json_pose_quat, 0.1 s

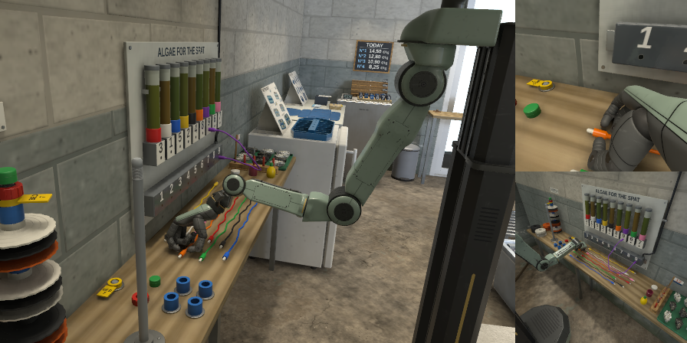R 693 145 759, -2 52 -85, 100 -4 -5, 11, tips 22 35 129, 24 77 131, 8 52 89, -14 49 80. Camera 252 1183 1400, 20 -93 -31, -97 -23 5
{"arm": {"position": [0.693, 0.145, 0.759], "rotation": [0.204, -0.700, -0.661, -0.177], "gripper": 0.011, "thumb": [0.022, 0.035, 0.129], "index": [0.024, 0.077, 0.131], "middle": [0.008, 0.052, 0.089], "ring": [-0.014, 0.049, 0.080]}}

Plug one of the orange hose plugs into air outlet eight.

{"arm": {"position": [0.693, 0.145, 0.749], "rotation": [0.203, -0.701, -0.660, -0.178], "gripper": 0.007, "thumb": [0.022, 0.036, 0.129], "index": [0.024, 0.072, 0.131], "middle": [0.008, 0.052, 0.090]}}
